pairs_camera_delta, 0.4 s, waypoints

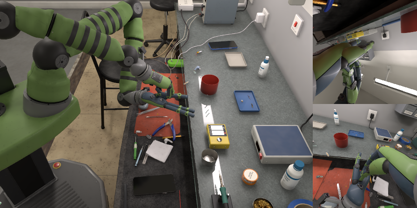R 18 -32 1105, 4 52 86, 96 23 -18, 5, tips 17 26 147, 16 59 144, 6 32 80. L 70 -77 1062, 56 -57 -60, -63 -76 13, 55, tips 79 -102 100, 37 -166 107, 6 -179 113. Camera 895, 0 -73 -68

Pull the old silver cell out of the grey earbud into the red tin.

R: position x=+0 y=+0 z=+0 rotation rx=+0.3 ry=+0.0 rz=-0.3 grip=+2 thumb thumb_x=-1 thumb_y=-1 thumb_z=+0 index index_x=+0 index_y=-2 index_z=+0 middle middle_x=+0 middle_y=+1 middle_z=+0 | L: position x=+0 y=-2 z=+2 rotation rx=-1.5 ry=+0.1 rz=-0.1 grip=-1 index index_x=+0 index_y=+1 index_z=+0 middle middle_x=+0 middle_y=+0 middle_z=+0
